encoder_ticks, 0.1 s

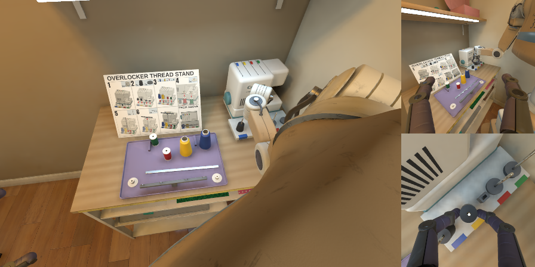R joints 8 15 41 80 33 -74 96, 262 -672 90, 7 -40 -92, -99 -17 0, 28, tips 0 -22 145, 0 23 146. L joints 26 44 -20 109 -62 29 134, 346 111 392, 1 -99 -14, -100 -1 -2, 126, tips 0 75 146, 0 -74 147. Torso joints 662. Base. Head -48 52. Camera 65 -57 725, 41 -46 -79, -74 -67 0
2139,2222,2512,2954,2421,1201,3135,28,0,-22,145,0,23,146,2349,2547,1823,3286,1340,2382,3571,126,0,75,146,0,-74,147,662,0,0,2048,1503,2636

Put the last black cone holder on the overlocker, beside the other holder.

2156,2205,2540,2906,2395,1259,3135,13,0,-7,140,0,-1,137,2349,2547,1823,3286,1340,2382,3571,126,0,75,146,0,-74,147,662,0,0,2048,1503,2636
